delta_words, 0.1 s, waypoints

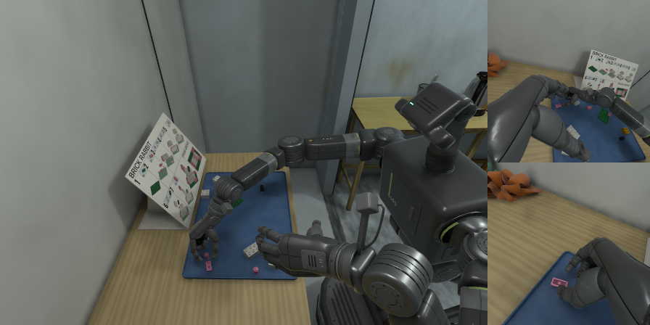R -159 739 466, 11 87 -48, -98 0 -21, 14, tips 15 26 125, 15 67 125, 7 44 75, -10 40 66, -21 39 60. L 68 453 344, -7 54 84, 99 -4 11, 96, tips 15 12 123, 21 -106 124, 4 -106 125, -13 -107 122, -28 -104 102. Camera 789, -4 62 78, 100 6 0

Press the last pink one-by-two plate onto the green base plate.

R right 2 down 1 near 7 tipnear 2 ccw 2 open 1t500500500i500500500r500500500l500500500 L near 1 tipaway 0
